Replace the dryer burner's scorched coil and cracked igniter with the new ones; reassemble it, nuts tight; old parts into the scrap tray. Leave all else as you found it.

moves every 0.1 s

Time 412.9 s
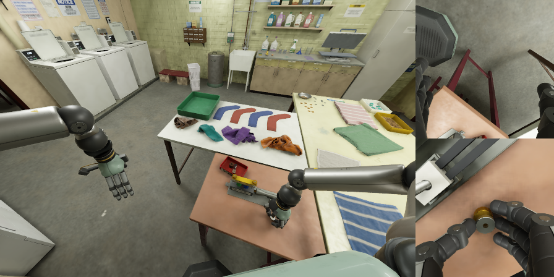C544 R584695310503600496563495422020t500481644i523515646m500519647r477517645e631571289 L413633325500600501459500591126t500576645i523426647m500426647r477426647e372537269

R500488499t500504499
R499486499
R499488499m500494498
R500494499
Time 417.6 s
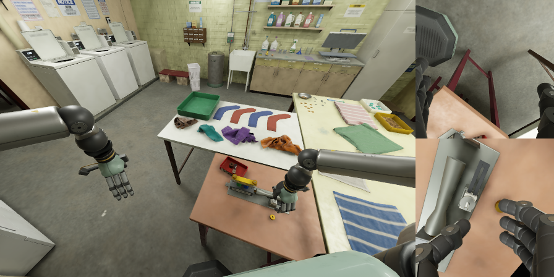C544 R588675319501600498527498404036t500473645i523525647m500526647r477525647e636563283 L413634325500600500458500591126t500576645i523426647m500426647r477426647e372537269

R494505480502454501500
R495510482502457501500
R496521484501469501500
R497530487500483501500
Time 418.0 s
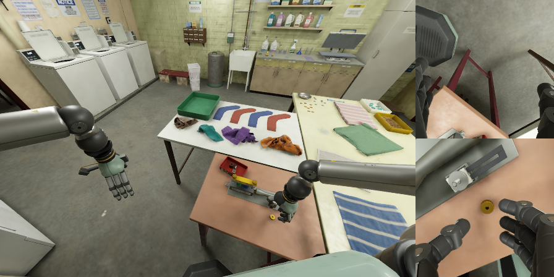C544 R586682313500600500572500431036t500473645i523525647m500526647r477526647e637564282 L413633325500600501458500591126t500576645i523426647m500426647r477426647e372537270

R498531491500492500500
R498525496501495500500
R499514498
hold
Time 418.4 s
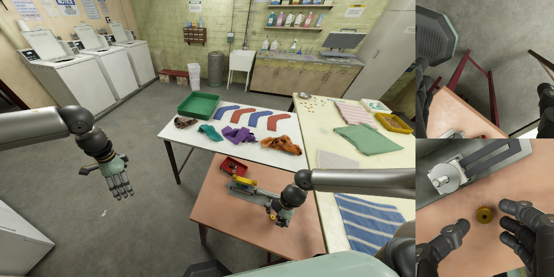C544 R585692311500600500577500436036t500473645i523525647m500526647r477526647e635569285 L413634325500600500459500591126t500576645i523426647m500426647r477426647e372537269

hold
R500499498
R500500499
R500505499
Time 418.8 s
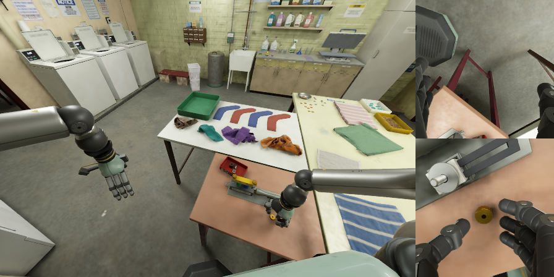C544 R585692311500600500577500436036t500473645i523525647m500526647r477526647e635569285 L413633325500600501458500591126t500576645i523426647m500426647r477426647e372537269

R499509500e495502509
R500511500
R500510500
hold
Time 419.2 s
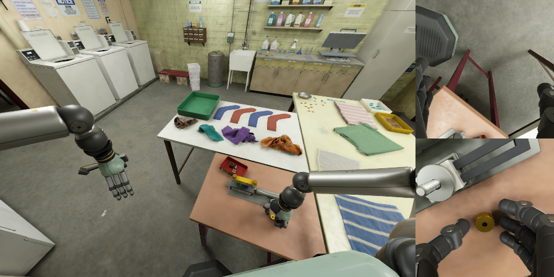C544 R585696311500600500577500436036t500473645i523525647m500526647r477526647e633570287 L413633325500600500459500591126t500576645i523426647m500426647r477426647e372537269

R500501499
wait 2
Rt500501500i500498500m500497500r500498500
Rt500505500i500495500m500494500r500495500
Ri500495500
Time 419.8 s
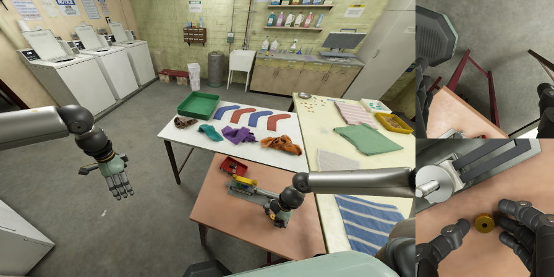C544 R585696311500600500577500436033t500474645i523524647m500524647r477524647e633570287 L413633325500600501458500591126t500576645i523426647m500426647r477426647e372537269

Rt500505500i500495500m500494500r500495500
Rt500505500i500495500m500495500r500495500
Rt500505500i500495500r500495500
Rt500501500i500499500r500499500
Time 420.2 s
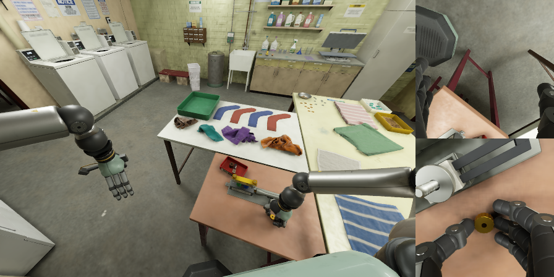C544 R585696311500600500577500436022t500479645i523518647m500518647r477518647e633570287 L413633325500600501459500591126t500576645i523426647m500426647r477426647e372537269

Rt500504499i500498499m500496499r500499499
R500499499t500505498i500498499m500495498r500498499
R500495499
R500490499t500506498i500497499m500494498r500498499
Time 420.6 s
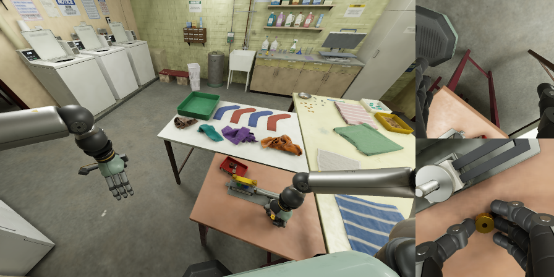C544 R585696311500600500577500436020t500481644i523516646m500518647r477516646e633570287 L413633325500600500459500591126t500576645i523426647m500426647r477426647e372537269

R500487499r500498500
R499486499t500505499
R499491499
Rm500493498
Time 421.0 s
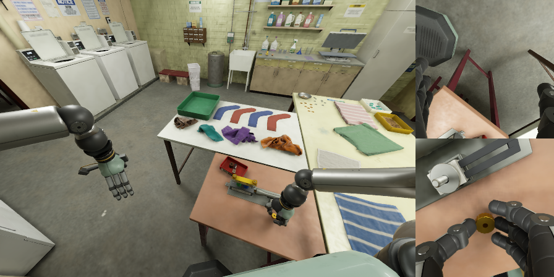C544 R585691311500600500577500436019t500481644i523514645m500518647r477514646e635568285 L413633325500600501459500591126t500576645i523426647m500426647r477426647e372537269

hold
hold
R500486500500498500500
R501473501500496500500
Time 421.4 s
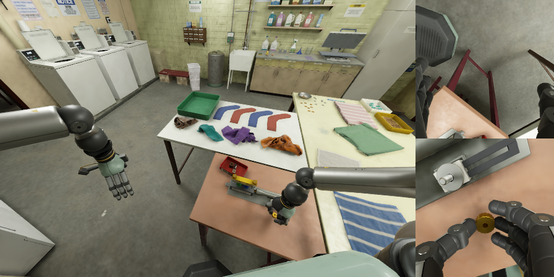C544 R585687311500600500578500437019t500481644i523514645m500518647r477514646e635567284 L413633325500600500459500591126t500576645i523426647m500426647r477426647e372537269

R502467505500493500500
R503468509500488500500
R503475513500475500500
R504486514500461500500
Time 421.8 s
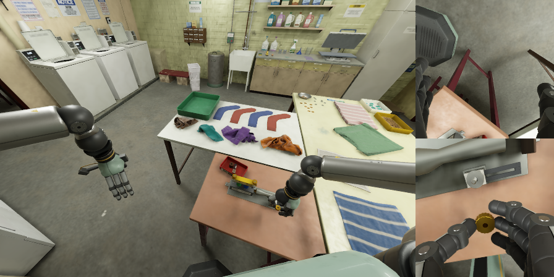C544 R587676316500600500593500462019t500481644i523514645m500518647r477514646e638563280 L413633325500600501458500591126t500576645i523426647m500426647r477426647e372537269

R505494516500455500500e496494509
R505496518500454500500
R504497517500454500500
R504500514500456500500
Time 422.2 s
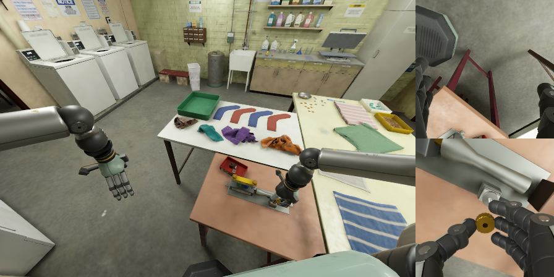C544 R589675323500600500596500529019t500481644i523514645m500518647r477514646e636561283 L413633325500600500459500591126t500576645i523426647m500426647r477426647e372537269

R504505511501470499500
R503508509501485500500
R501506505500495500500
hold
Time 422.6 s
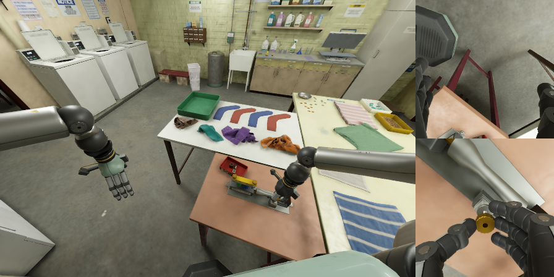C544 R590677327500600500588500548019t500481644i523514645m500518647r477514646e634562286 L413633325500600501459500591126t500576645i523426647m500426647r477426647e372537269

hold
hold
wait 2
R500502499
R500506499
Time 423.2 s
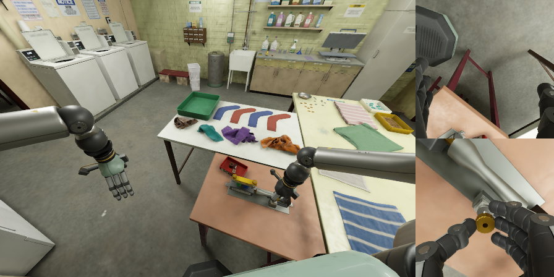C544 R590678327500600500588500548019t500481644i523514645m500518647r477514646e634562287 L413633325500600501458500591126t500576645i523426647m500426647r477426647e372537269

R500510499
R500511498
R500506498
R500501499
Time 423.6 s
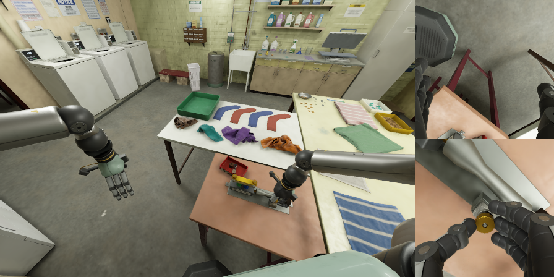C544 R590682327500600500588500548019t500481645i523514645m500518647r477514646e633563288 L413633325500600500458500591126t500576645i523426647m500426647r477426647e372537269

hold
hold
R500500499500507500500t500508497i500498500m500491497r500498499
R500500499500517500500t500509497i500497500r500497499
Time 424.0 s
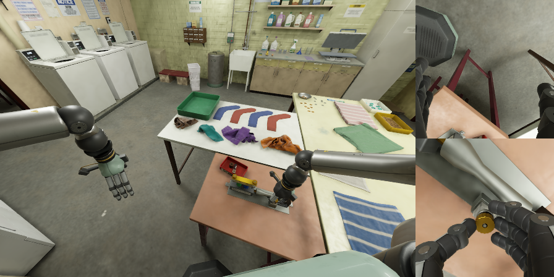C544 R590682327500600500591500541019t500481645i523513645m500518647r477513645e633564288 L413633325500600501458500591126t500576645i523426647m500426647r477426647e372537269

R500499500500533500500
R500499499500546500500
R500499499500552500500e499502501
R500499499500553500500t500507498i500501500m500492498r500501500
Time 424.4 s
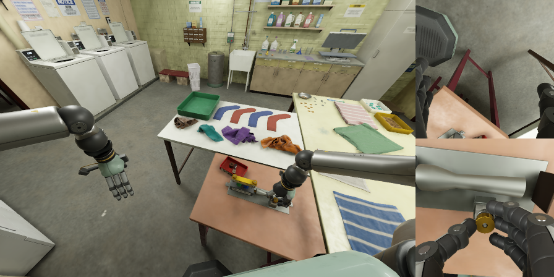C544 R590682327500600500597500475019t500482644i523511645m500518647r477512645e634565287 L413633325500600501458500591126t500576645i523426647m500426647r477426647e372537269

R500499499500554500500t500506498m500493498
R501499499500553500500t500505498i500502500
R501499499500553500500t500504499m500493498r500502501e498502502
R500500499500554499500
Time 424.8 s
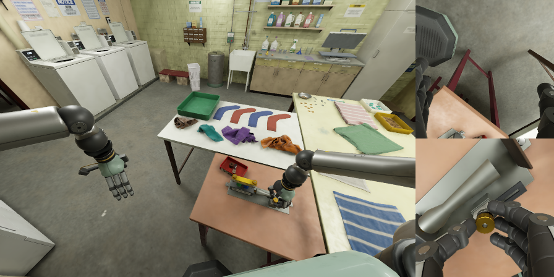C544 R590682327500600500550500413019t500481645i523513645m500518647r477513645e634565286 L413633325500600501459500591126t500576645i523426647m500426647r477426647e372537269

R500499499500554499500t500506498m500492497r500500501
R500499499500554500500r500499500
R500499499500553500500i500499500
R500499499500554500500m500492498e500499501
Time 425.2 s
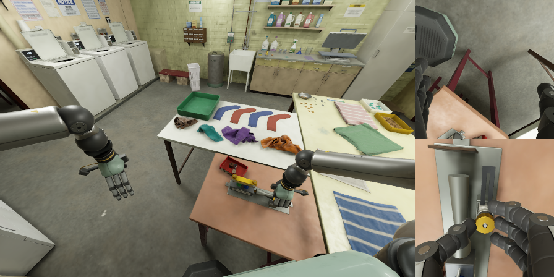C544 R590682327500600500473500404019t500481645i523513645m500518647r477513646e634567286 L413633325500600501459500591126t500576645i523426647m500426647r477426647e372537269

R500499499500553500500
R500499499500554500500
R500499499500554500500t500505499i500501501m500493498
R500499499500553500500t500504499r500501500
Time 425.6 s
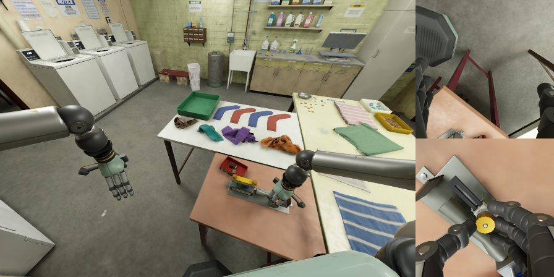C544 R590682327500600500412500453019t500481645i523513646m500518647r477513646e635567285 L413633325500600501459500591126t500576645i523426647m500426647r477426647e372537269

R500499499500553500500
R500499499500553500500t500503499i500501500m500494498
R499499499500553499500t500502499r500502500e498502503
R499499499500554499500t500501500i500501500
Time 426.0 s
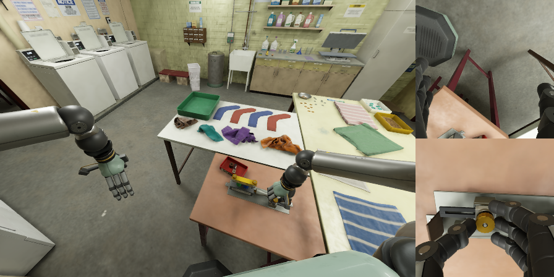C544 R590682327500600500405500530020t500481645i523514646m500518647r477514646e635568285 L413633325500600501458500591126t500576645i523426647m500426647r477426647e372537269

R500499499500553500500i500501500
R500499499500553500500t500504499i500499500m500493498r500499500
R500499499500554500500t500507498m500492498r500498500e499500502
R500499499500554500500
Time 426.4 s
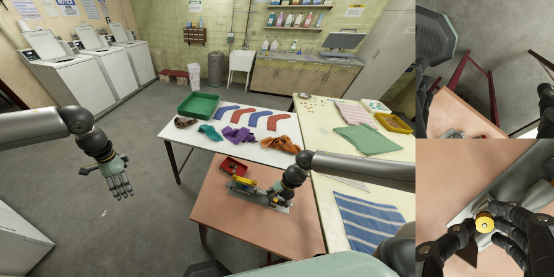C544 R590682327500600500454500589019t500481645i523513646m500518647r477514646e635569284 L413634325500600501459500591126t500576645i523426647m500426647r477426647e372537269

R500499499500553500500t500506498m500493498
R500499499500554500500t500505498m500494498
R500499499500554500500t500503499i500501500r500501500
R500499499500550500500m500495498
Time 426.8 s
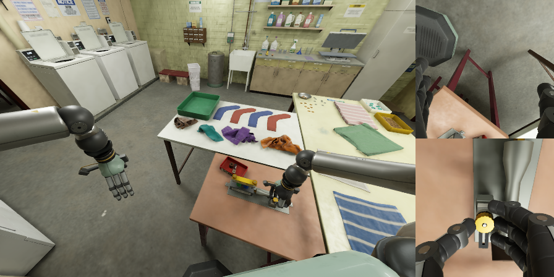C544 R590682327500600500532500595020t500481645i523513646m500518647r477513646e635570283 L413633325500600501459500591126t500576645i523426647m500426647r477426647e372537269

R500499499500532500500t500502499
Ri500501500r500501500
Rt500503499
Rt500506498i500499499m500494498r500499500
Ri500499500m500495499
Rt500502500m500498500r500499500
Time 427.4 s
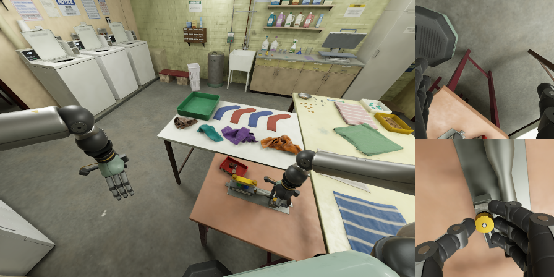C544 R590682327500600500548501588020t500480645i523513646m500518647r477514646e635570283 L413633325500600501459500591126t500576645i523426647m500426647r477426647e372537269

Rt500499500i500501500m500501500r500501500
R500499499501499499500i500502500r500502500
R500499499500495500500t500498500m500501499
R499499499500477500500i500502500m500501500r500502500e498497505
R499499500500458500500t500496500i500504500m500503500r500504500
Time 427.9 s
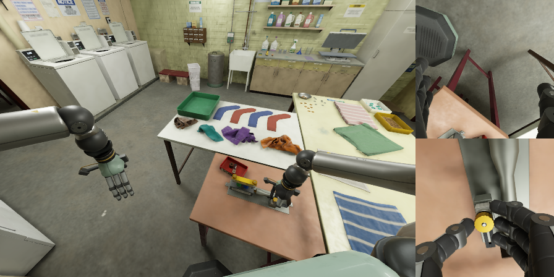C544 R590682327500600500534500594023t500478645i523515646m500519647r477515646e635570284 L413633325500600501458500591126t500576645i523426647m500426647r477426647e372537269

R499499499500449500500t500495500i500508501m500506500r500507501
R500500498500447500500m500505500r500507501
R500499498500447500500t500498500
R500499499500447500500i500503500r500503500
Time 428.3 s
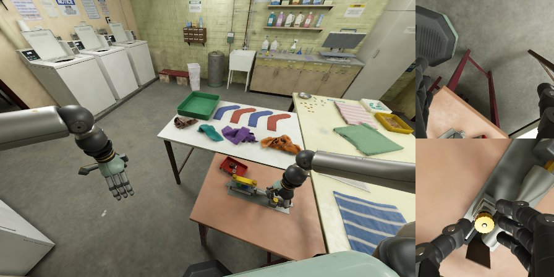C544 R590682327500600500459500591033t500474645i523522647m500524647r477522647e635569284 L413633325500600501459500591126t500576645i523426647m500426647r477426647e372537269

R500499499500446500500e498498504
R500499499500446500500
R499499499500447500500
R499500499500446500500
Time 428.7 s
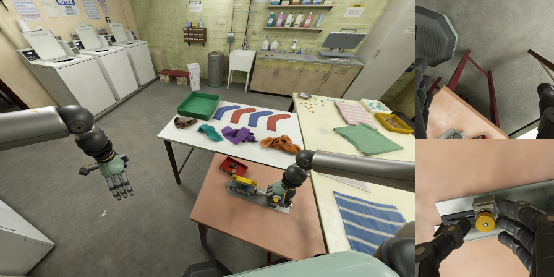C544 R590682327500600500406500534033t500474645i523524647m500524647r477524646e635568285 L413633325500600501458500591126t500576645i523426647m500426647r477426647e372537269

R500499499500447500500e499495504
R500499499500447500500
R499499499500446501500
R500500498500446500500
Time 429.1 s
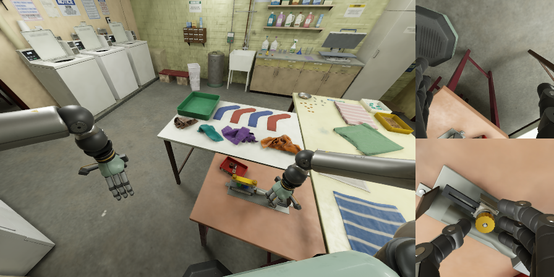C544 R590682327500600500409500458033t500474645i523524647m500524647r477524646e634567285 L413633325500600501459500591126t500576645i523426647m500426647r477426647e372537269

R500499499501446500500
R500499499500446500500
R500499499500446500500e498495505
R499499499500447500500
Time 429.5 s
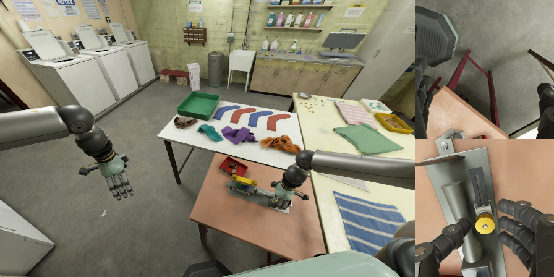C544 R590682327500600500468500405033t500474645i523524647m500524647r477524646e634566286 L413633325500600501459500591126t500576645i523426647m500426647r477426647e372537269

R499499500500447500500
R500499499500447500500
R500499499501446500500
R500499498501446500500
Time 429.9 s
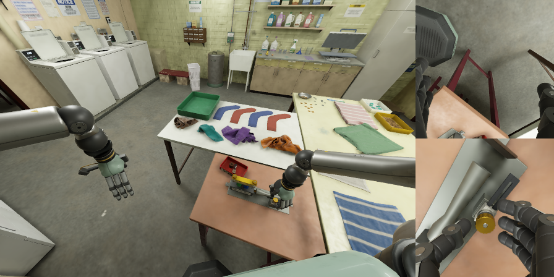C544 R590682327500600500545500411033t500474645i523524647m500524647r477524646e634566286 L413633325500600500459500591126t500576645i523426647m500426647r477426647e372537269

R500499499500447500500
R500499499500448500500e497497505
R500499499500446500500
R500499499500446500500
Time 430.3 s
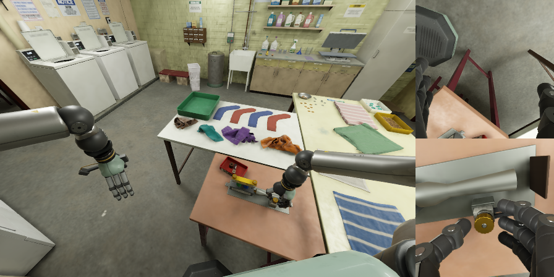C544 R590682327500600500595500469033t500474645i523524647m500524647r477524646e634565287 L413634325500600501458500591126t500576645i523426647m500426647r477426647e372537269

R499500499500446500500
R499499499500451500500
R500499499500468500500e498495505
hold
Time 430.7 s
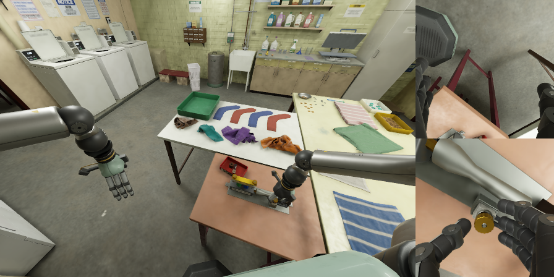C544 R590682327500600500594500534033t500474645i523524647m500524647r477524646e633563288 L413633325500600501459500591126t500576645i523426647m500426647r477426647e372537269

hold
R499499498500500500500
Rt500503499i500498500m500497499r500499500
R500499499t500506499i500495500m500494499r500495500
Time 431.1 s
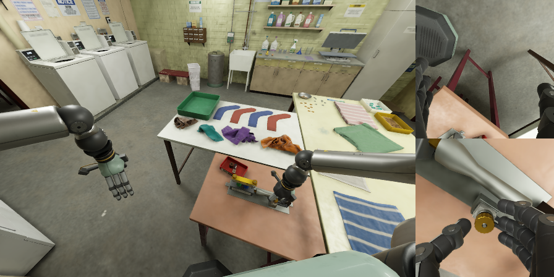C544 R590682327500600500593500536032t500474645i523524647m500524647r477524646e633563288 L413633325500600501459500591126t500576645i523426647m500426647r477426647e372537269

hold
Rt500505500i500495500m500495500r500495500
Rt500501500i500499500m500501500r500500501
Rt500503499i500498500m500499500r500499500
Rt500507498i500497499m500497499r500497499
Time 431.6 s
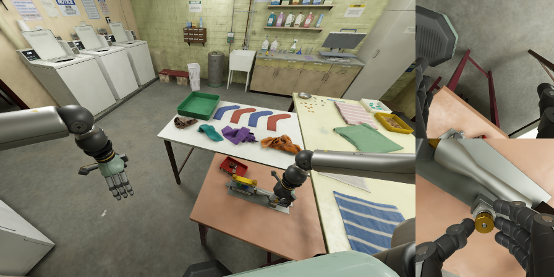C544 R590682327500600500593500536022t500479645i523518647m500519646r477519647e633563288 L413633325500600501458500591126t500576645i523426647m500426647r477426647e372537269

Rt500510496i500495498m500495498r500495498
Rm500496499
Rt500509497i500496499m500495499r500496499
R501499499500504500500i500498500m500494499
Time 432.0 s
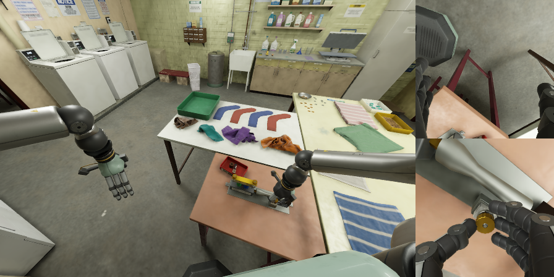C544 R590682327500600500594500535019t500482644i523513645m500518646r477514645e633563288 L413633325500600501459500591126t500576645i523426647m500426647r477426647e372537269

R501499499500522500500
R501499500500542500500i500499500m500493498
R501499499500552500500t500509497r500499500
R501499499500555500500
